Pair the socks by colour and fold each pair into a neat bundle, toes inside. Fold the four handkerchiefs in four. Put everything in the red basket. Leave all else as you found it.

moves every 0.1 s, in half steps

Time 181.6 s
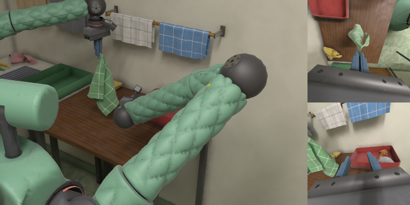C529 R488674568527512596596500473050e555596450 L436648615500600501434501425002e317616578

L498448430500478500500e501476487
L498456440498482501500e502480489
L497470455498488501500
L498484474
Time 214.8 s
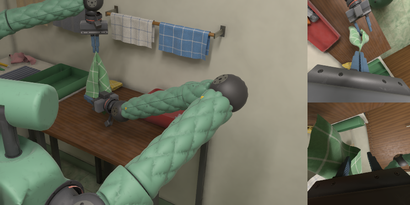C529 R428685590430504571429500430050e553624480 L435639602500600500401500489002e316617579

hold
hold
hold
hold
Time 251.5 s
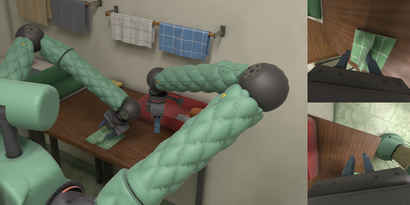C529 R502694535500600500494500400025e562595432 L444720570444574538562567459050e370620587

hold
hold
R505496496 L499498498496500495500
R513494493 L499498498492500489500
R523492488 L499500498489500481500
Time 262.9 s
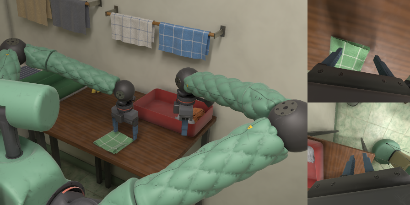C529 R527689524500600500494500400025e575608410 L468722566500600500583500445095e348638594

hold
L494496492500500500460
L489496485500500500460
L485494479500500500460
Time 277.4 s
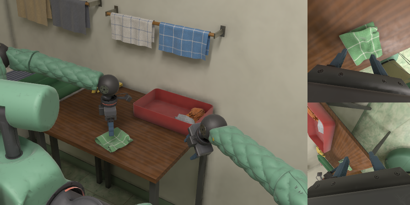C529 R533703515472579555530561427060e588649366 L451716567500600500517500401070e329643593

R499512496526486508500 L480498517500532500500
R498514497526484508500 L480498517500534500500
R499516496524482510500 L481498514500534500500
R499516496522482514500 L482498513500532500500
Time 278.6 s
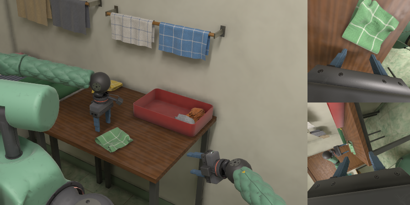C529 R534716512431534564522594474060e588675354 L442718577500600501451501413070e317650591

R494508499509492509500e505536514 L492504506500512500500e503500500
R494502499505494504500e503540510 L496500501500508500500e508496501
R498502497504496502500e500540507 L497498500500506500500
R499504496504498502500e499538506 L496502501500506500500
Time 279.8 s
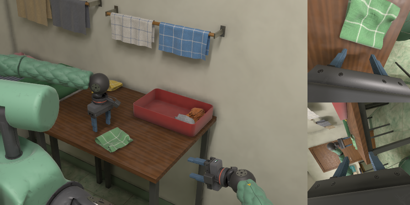C529 R534721512422520559515598486060e586699353 L440720578500600500438500422070e315650591

R499506498506496505500e488570511 L497504502500508500500
R498506497506494505500e488568511 L497502502500510500500
R496504498506494505500e488564514 L496502501502510499500
R496506498506494505500e487564512 L496502501502510499500
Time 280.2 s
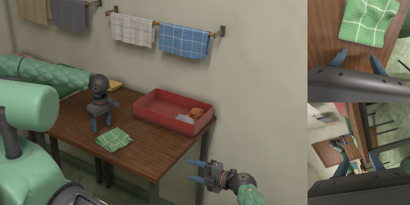C529 R534723511419514557511599491060e583712354 L440721579500600501433500426070e315651591

R498510497507496507500e481572511 L497508500500508500500
R499518498510496510500e471596514 L499520498500508500500
R499522498508496511500e468596513 L500526497500506500500
R497518500506498508500e474574512 L500524497
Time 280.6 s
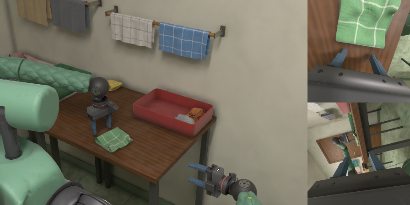C529 R534726511417506555505600497060e578727355 L440725579500600501429500430070e316653591

R497508500e485542511 L498516497
R497502500501500502500
L497500500
hold
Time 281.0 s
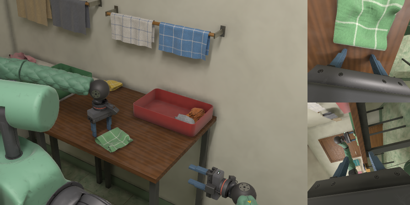C529 R534728511416503555503600498060e576732355 L440727578500600501429500430070e316654591

L499498498
L502498496
L509498491500498500500
L518498484500496500500
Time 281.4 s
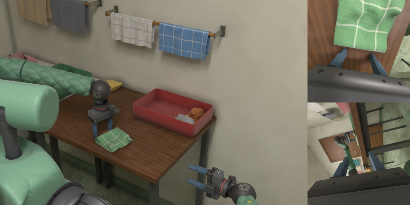C529 R534728511416503555503600498060e576732355 L442728577500600501429500429070e317654592

L528498477500492500500
L530498473500492500500
L532498472500492500500
L530496473499492498500
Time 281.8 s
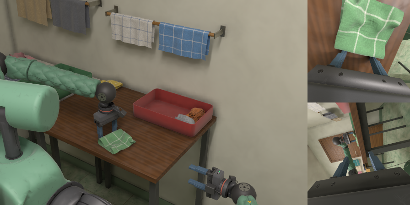C529 R534728511416503555502600498060e576732355 L448728572499600501433500425070e325653594

L533496474499490498500e549490509
L531498475502492499500
L533498474502494499500
L530498473500494500500
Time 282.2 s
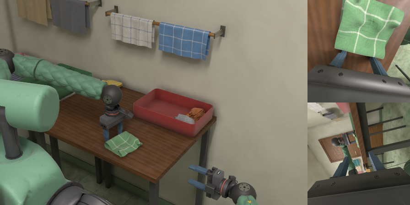C529 R534728511416503555502600498060e576732355 L455728567500600501437501422070e334650595

L530498473500492500500
L532498472500492500500
L532498472499494498500
L533498474499494498500e548496505
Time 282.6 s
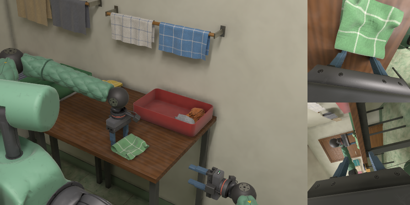C529 R534728511416503555502600498060e576732355 L462728561500600501442500419070e343650597

L531498475500494500500
L531498475500494500500
L531498475
L531498475
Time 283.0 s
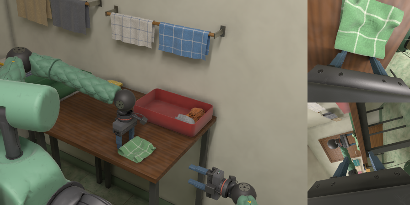C529 R534728511416503555502600498060e576732355 L469728556499600501444500417070e352648597

L533498474
L534498475e552496500
L534496475
L532496477
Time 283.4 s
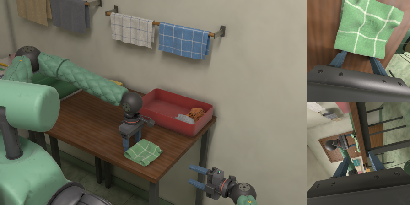C529 R534728511416503555502600498060e576732355 L477728551499600501444500417070e361647597

L532498477
L532498477
L532498477
L529498479
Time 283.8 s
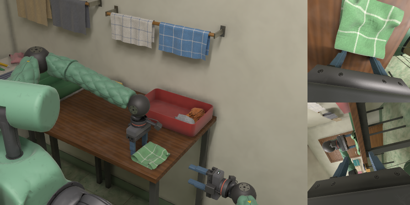C529 R534728511416503555502600498060e576732355 L484728546499600500444500417070e370647596

L521496485e538498495
L512496489
hold
L499498498
hold
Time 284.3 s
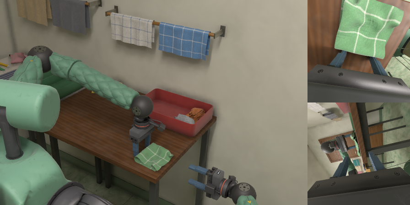C529 R534728511416503555503600498060e576732355 L487728545500600501444500417070e375646596

hold
L500498497
L504498495
L510498490
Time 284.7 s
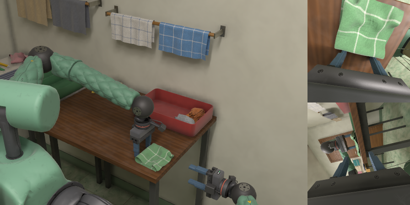C529 R534728511416503555502600498060e576732355 L488728544500600500444500417070e375646596

L516498488
L519498486
L519496486
L518496484
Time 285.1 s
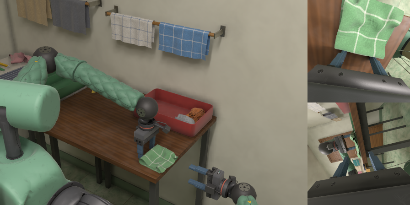C529 R534728511416503555502600498060e576732355 L492728541499600501444500417070e380646595

L518498484
L517498485
L513498491
L507496493
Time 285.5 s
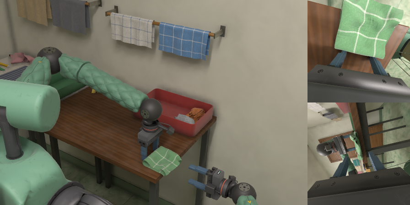C529 R534728511416503555502600498060e576732355 L496728539499600501444500417070e385647594

hold
hold
L497498500
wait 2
R491498501 L499498498
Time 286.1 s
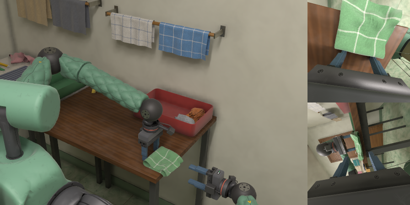C529 R534728511416503555503600498060e576732355 L496728539500600501444500417070e386647594

R483498507e493528517 L500498497
R471500514e486546525 L504498495
R462502520e479562532 L506496495
R458502520e476566535 L506496495
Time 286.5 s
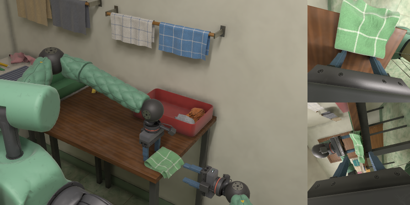C529 R528729514416503555502600498060e574739358 L497728538500600501444500417070e387647594

R461500521e474566536 L504498495
R464500519e473562534 L502498496
R466498517e471562536
R469498515e472554533
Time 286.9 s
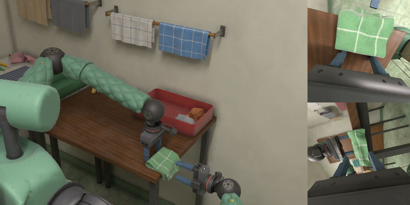C529 R522729518416503555502600498060e568751364 L498728537500600501444500417070e388647593

R472496516e478544531
R475496513e486530528
R477498512
R480496510
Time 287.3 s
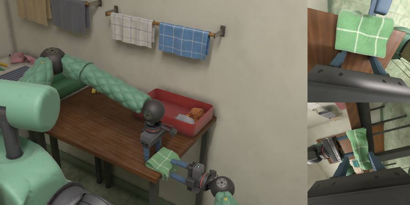C529 R516729521416503555502600498060e565757368 L498728537500600500444500417070e388647593

R485496506
R490498503
R496498501
hold
hold
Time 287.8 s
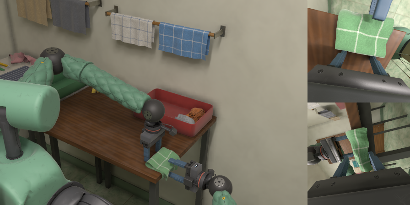C529 R515729522416503555503600498060e565758370 L498728537500600501444500417070e388647593

hold
R500492497
R502486496
R504480495
R502476496
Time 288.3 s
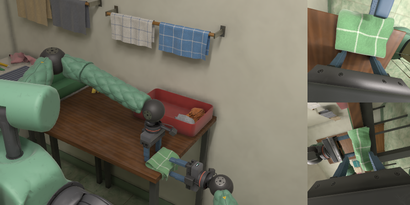C529 R516727521416503555502600498060e566757369 L498728537500600501444500417070e388647593

R499474498
R496476501
R492480503
R492484503
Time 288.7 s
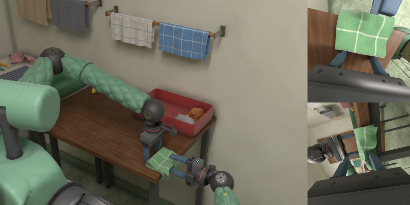C529 R515723521416503555503600498060e567755370 L498728537500600501444500417070e388647593

R494490502
hold
hold
hold
R498500501500500500495
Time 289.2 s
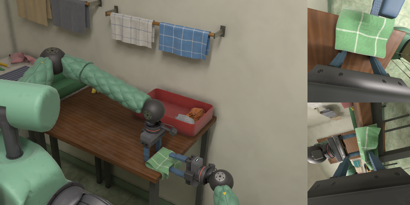C529 R515722522416503555503600498060e567755371 L498728537500600501444500417070e388647593

R497504502
R496508501
R497512500500500500495
R497512500
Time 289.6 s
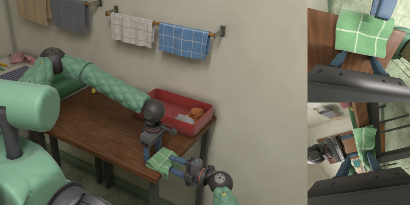C529 R515725522416503555502600498050e566756371 L498728537500600501444500417070e388647593

R497512500500500500495
R497508500
R497506500499500498495
hold
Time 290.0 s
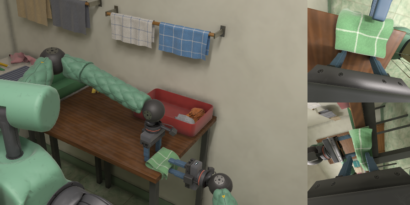C529 R515727522416504555503600498040e566757371 L498728537500600501444500417070e388647593

R497498500502500499495
hold
R499498498500500500495
hold
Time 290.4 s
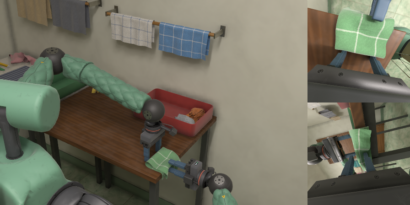C529 R515727522416503555503600498030e565757370 L498728537500600500444500417070e388647593

R497496500500500500495
hold
R497496500500500500495
hold
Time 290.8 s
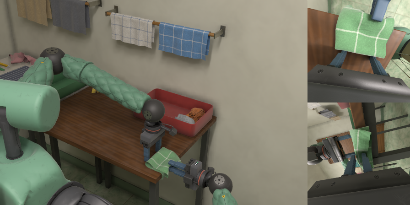C529 R515727522416503555503600498020e565757371 L498728537500600500444500417070e388647593

R497496500500500500495
hold
R496498501500500500495
R497498500
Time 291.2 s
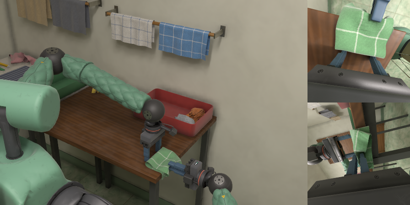C529 R514727522416503555502600498010e565757371 L498728537500600501444500417070e388647593

R497498500500500500497
hold
R497496500500500500497
hold
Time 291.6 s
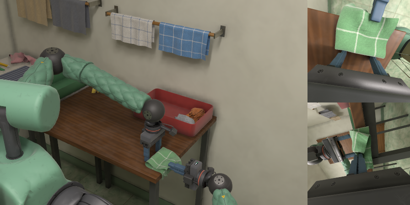C529 R515727522416503555502600498002e565757371 L498728537500600501444500417070e388647593

hold
hold
hold
R497498500500500500504
R499496498500500500538
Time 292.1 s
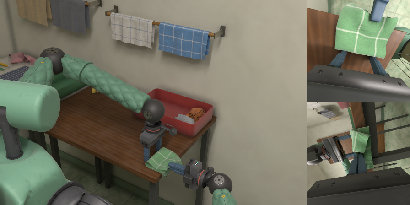C529 R515727522416503555502600498002e565757371 L498728537500600501444500417070e388647593

R503494498
R506490495503500500500
R508490494
R505490494502500503500
